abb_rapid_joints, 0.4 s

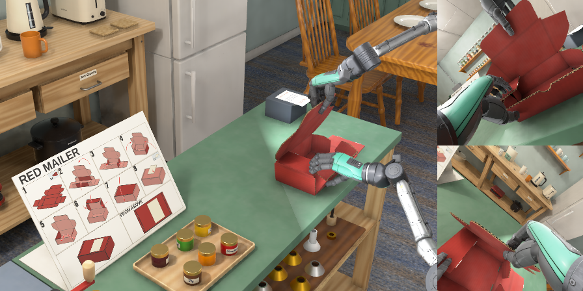R joints 133 19 -122 92 81 -56 78, 594 -18 1034, 8 0 -100, 100 0 8, 0, tips 15 37 124, 21 50 126, 5 50 125, -12 49 120, -27 50 109. L joints 11 25 -38 125 -36 -58 57, 509 84 882, 64 0 -77, -77 -1 -64, 52, tips 15 -23 126, 21 -90 125, 4 -91 125, -13 -84 122, -27 -82 109. Torso joints 233. Base. Camera 7 1441 1805, 47 -73 -50, -84 -55 1
T_ROB_R: MoveAbsJ [133.1,18.9,-122.0,92.4,81.3,-56.4,77.9], vmax, fine, tool0;
T_ROB_R: g_MoveTo 0.0;
T_ROB_R: Set_thumb [15.4,36.7,124.2];
T_ROB_R: Set_index [20.6,50.1,125.6];
T_ROB_R: Set_middle [4.5,50.0,125.1];
T_ROB_R: Set_ring [-11.7,49.3,120.5];
T_ROB_R: Set_little [-27.3,49.7,108.5];
T_ROB_L: MoveAbsJ [10.8,25.0,-38.1,125.0,-36.4,-57.9,56.7], vmax, fine, tool0;
T_ROB_L: g_MoveTo 51.8;
T_ROB_L: Set_thumb [14.6,-23.4,126.3];
T_ROB_L: Set_index [21.4,-89.6,124.9];
T_ROB_L: Set_middle [4.2,-90.9,125.2];
T_ROB_L: Set_ring [-12.5,-83.9,121.7];
T_ROB_L: Set_little [-27.5,-82.1,108.9];
Set_torso [232.7];
Set_base [0.0,0.0,0.0];

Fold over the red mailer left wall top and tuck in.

T_ROB_R: MoveAbsJ [132.7,18.6,-122.0,91.9,81.6,-56.4,77.4], vmax, fine, tool0;
T_ROB_R: Set_thumb [17.2,56.3,117.1];
T_ROB_R: Set_index [19.5,36.7,120.4];
T_ROB_R: Set_middle [4.7,46.8,123.7];
T_ROB_R: Set_little [-26.7,49.4,108.4];
T_ROB_L: MoveAbsJ [11.3,24.8,-38.1,123.4,-35.0,-58.1,56.4], vmax, fine, tool0;
T_ROB_L: g_MoveTo 36.2;
T_ROB_L: Set_thumb [18.5,-50.5,120.7];
T_ROB_L: Set_index [20.4,-94.0,125.9];
T_ROB_L: Set_middle [4.3,-84.5,125.4];
T_ROB_L: Set_ring [-12.4,-80.8,121.8];
T_ROB_L: Set_little [-27.6,-82.1,108.9];
Set_base [0.1,-0.1,0.0];
